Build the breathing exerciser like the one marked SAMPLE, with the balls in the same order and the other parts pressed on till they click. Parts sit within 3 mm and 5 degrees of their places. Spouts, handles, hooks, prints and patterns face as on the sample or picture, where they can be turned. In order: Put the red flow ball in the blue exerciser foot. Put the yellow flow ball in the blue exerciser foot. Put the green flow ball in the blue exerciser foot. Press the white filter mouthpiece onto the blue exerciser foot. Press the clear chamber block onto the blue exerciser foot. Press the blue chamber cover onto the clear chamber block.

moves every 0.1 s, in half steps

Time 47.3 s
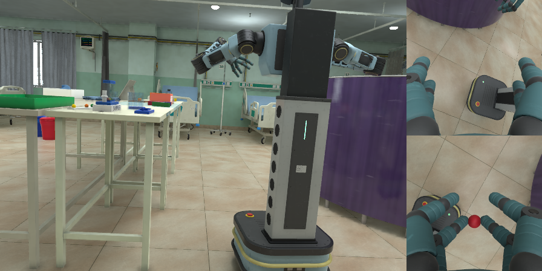C508 R662484726482594529585501552038t519473631i519527631m481516631r481484631e729446661 L563455730576565508537467413112t519566631i519434631m481434631r481566631e496456663

hold
hold
hold
B500500502
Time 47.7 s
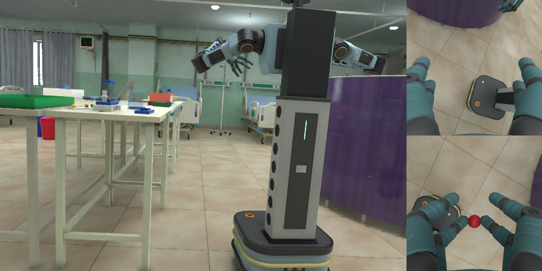C508 R662484727482594529585501552038t519473631i519527631m481516631r481484631e729445661 L563455730576565508537467413112t519566631i519434631m481434631r481566631e496455662

B502502506
B503504512
L497498500 B505506519
B506507525
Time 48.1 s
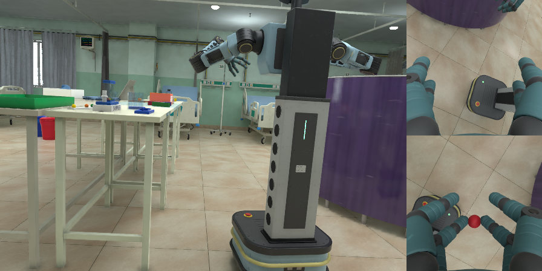C508 R655484730481594528583501556038t519473631i519527631m481516631r481484631e726445666 L556455729575565511541467415112t519566631i519434631m481434631r481566631e493455660

B508509531
B510510537
B511512543
R499498499 B512514548
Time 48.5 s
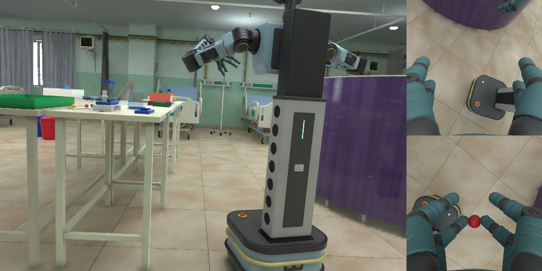C508 R636484738477594526576501565038t519473631i519527631m481516631r481484631e715445682 L538455726574565520551467420112t519566631i519434631m481434631r481566631e484455651

B513516554
B515517559
B516519563
B516520567
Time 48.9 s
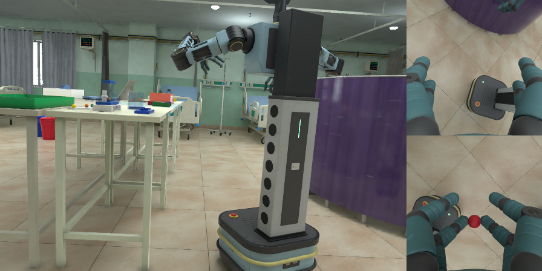C508 R605484747473594521563501577038t519473631i519527631m481516631r481484631e693445704 L511455717569565533564467430112t519566631i519434631m481434631r481566631e472455634

B517521571
B518522574
B519523577
B519524580
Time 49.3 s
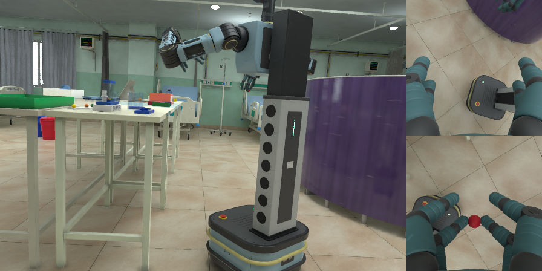C508 R565484749469594515545501589038t519473631i519527631m481516631r481484631e661445726 L480455699560565547578467446112t519566631i519434631m481434631r481566631e460455609

B520525583
B520525584
B520525585
B521526586
